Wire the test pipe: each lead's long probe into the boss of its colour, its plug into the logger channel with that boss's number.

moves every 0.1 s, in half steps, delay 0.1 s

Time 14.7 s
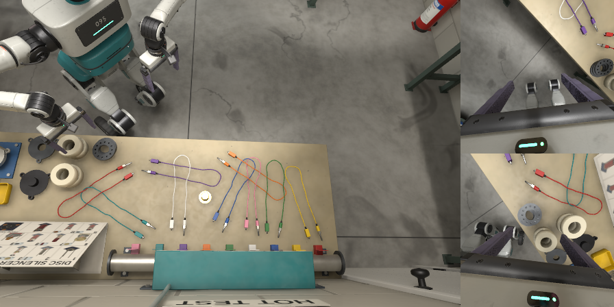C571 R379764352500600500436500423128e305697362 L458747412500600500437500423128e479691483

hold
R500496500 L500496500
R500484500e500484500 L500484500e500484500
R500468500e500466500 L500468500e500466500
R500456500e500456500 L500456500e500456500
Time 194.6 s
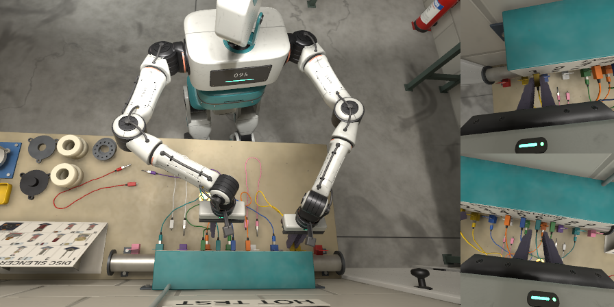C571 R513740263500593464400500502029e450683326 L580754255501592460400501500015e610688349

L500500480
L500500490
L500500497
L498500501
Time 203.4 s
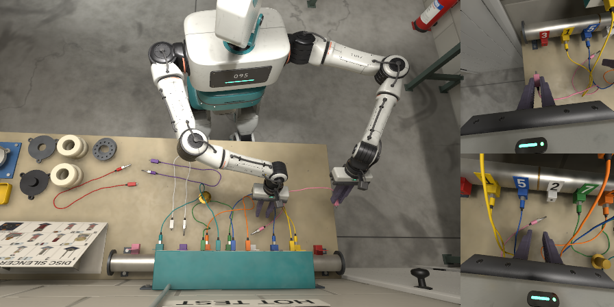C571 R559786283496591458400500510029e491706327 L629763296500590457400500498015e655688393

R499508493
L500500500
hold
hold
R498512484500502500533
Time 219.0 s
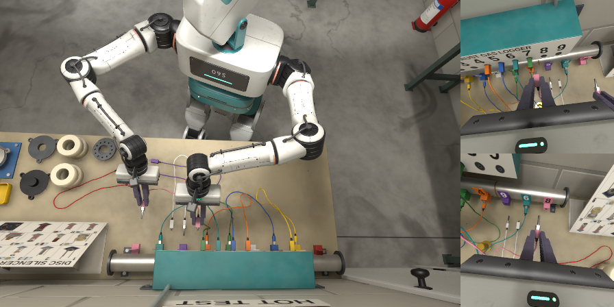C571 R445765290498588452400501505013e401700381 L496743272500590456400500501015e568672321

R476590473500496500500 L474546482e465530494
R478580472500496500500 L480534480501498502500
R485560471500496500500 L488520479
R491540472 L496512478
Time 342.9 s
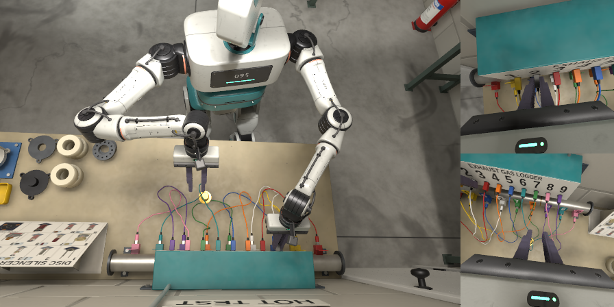C571 R494731298500590456400500500029e423690335 L567755254500590457400500500013e605697348

hold
hold
L499500498
L499500488
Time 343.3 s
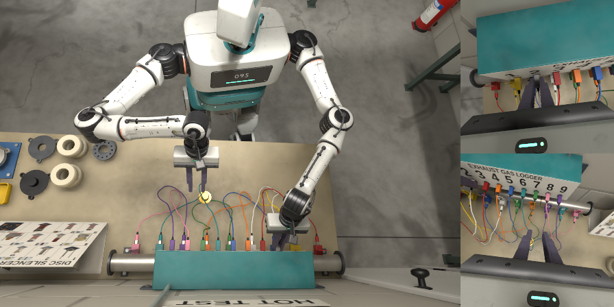C571 R494731298500590456400500500029e423690335 L567755254500590457400500500013e605697348

L498500481
L499502476
L500502474
R498504494 L499502476
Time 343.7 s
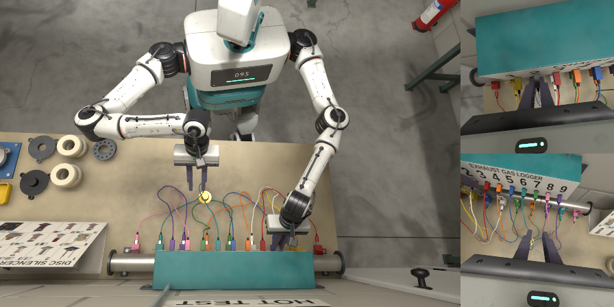C571 R494730299500590456400500500029e423690335 L567754254500591459400500500013e601697347

R498504494 L498502484
L498502494
L499502498
L500502503
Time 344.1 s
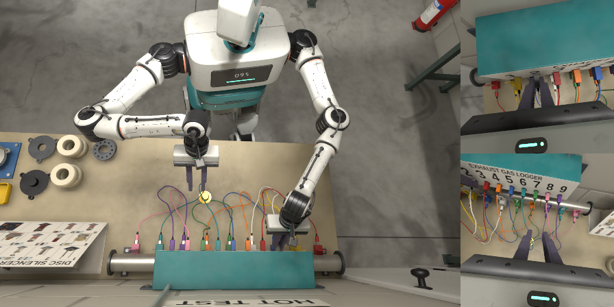C571 R494730298500590456400500500029e423690335 L567754254500591458400500500013e604697348

R500500500
hold
L498500504
hold
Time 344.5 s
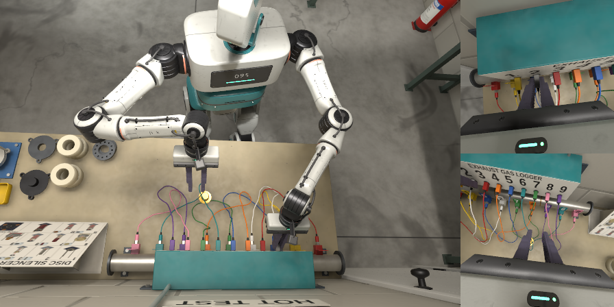C571 R494730298500590456400500500029e423690335 L567755254500590457400500500013e604697348

hold
L498500504502500499516
hold
L498500504501500502500
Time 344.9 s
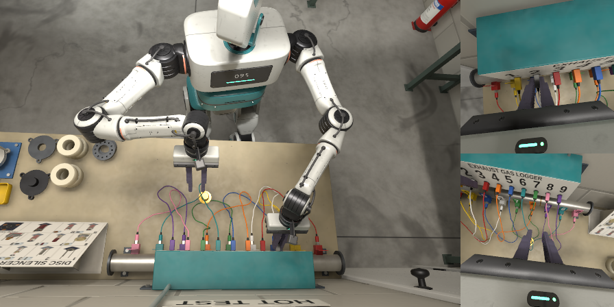C571 R494730298500590456400500500029e423690335 L567755254501590457400501500013e604697348

hold
hold
hold
L501496502
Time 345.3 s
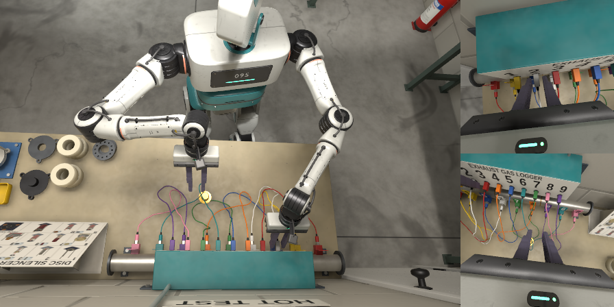C571 R494730298500590456400500500029e423690335 L566755255500590457400500500029e605697348

L500478510
L500458520e519472508
L500446533
L500444543
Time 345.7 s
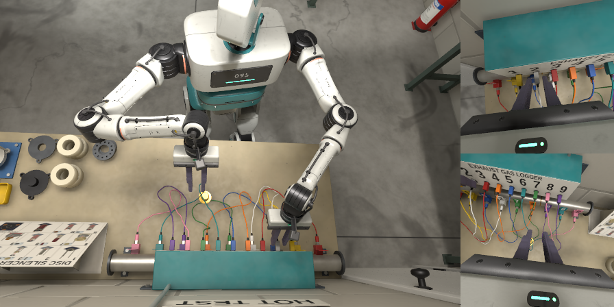C571 R494730298500590456400500500029e423690335 L567747259500590457400500500029e609692350

L499452554
L500464566
L500472578
L499472584e550478532
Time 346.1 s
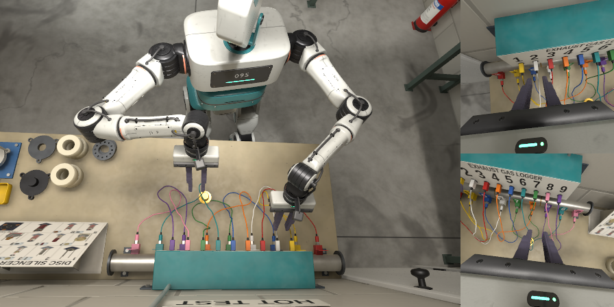C571 R494730298500590456400500500029e423690335 L567739271500590457400500500029e616689353

L499476574e539478528
L500482556
L498490537
L498494524
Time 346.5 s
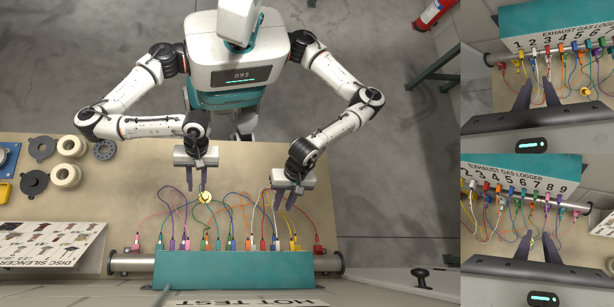C571 R494730298500590456400500500029e423690335 L567734285500590457400500500029e625685359

L501494514
L501496507
L498500504
L498500501
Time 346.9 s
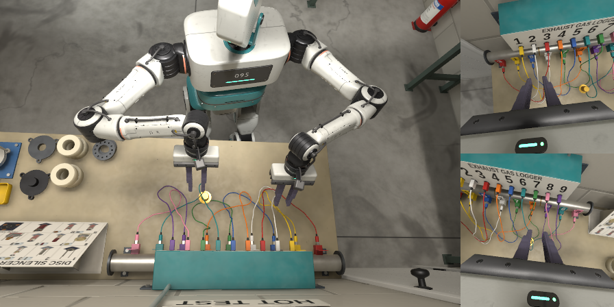C571 R494730298500590456400500500029e423690335 L567733288500590457400500500029e627684360

hold
hold
hold
hold
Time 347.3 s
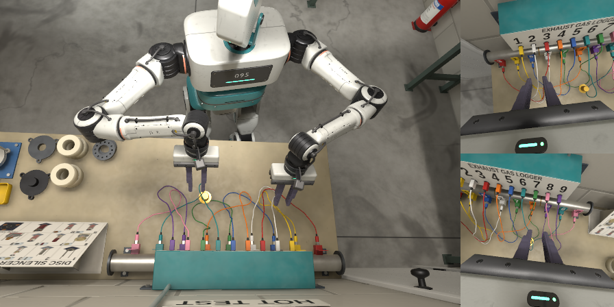C571 R494730298500590456400500500029e423690335 L566733288500590457400500500029e627684360

hold
hold
hold
hold
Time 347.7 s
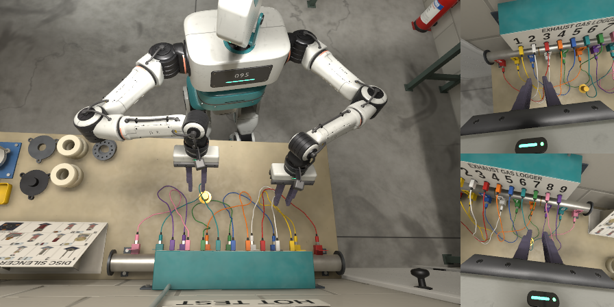C571 R494730298500590456400500500029e423690335 L566733288500590457400500500029e627684360

done
